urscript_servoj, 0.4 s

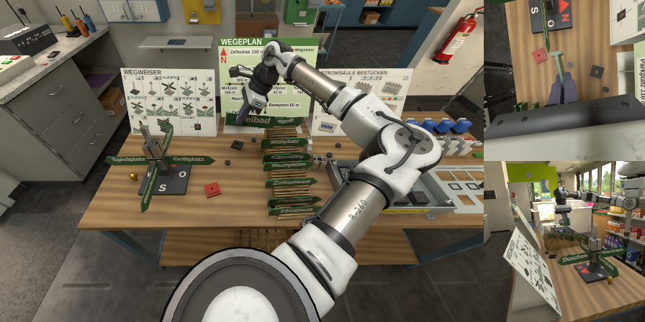R joints 56 99 -84 89 -57 83 -62, 772 -1 1061, -5 46 -89, 99 11 0, 3. Torso joints 675. Base. Camera 247 -2 1462, 65 -1 -76, -2 -100 0
servoj([0.9777, 1.7255, -1.4647, 1.5550, -0.9897, 1.4488, -1.0854])
rq_move(247)
set_torso([0.675])
set_base([0.000, 0.000, 0.0000])

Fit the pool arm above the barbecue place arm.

servoj([0.8486, 1.8011, -1.4797, 1.7152, -0.9966, 1.3503, -0.8872])
rq_move(255)
set_base([0.000, 0.000, 0.0001])
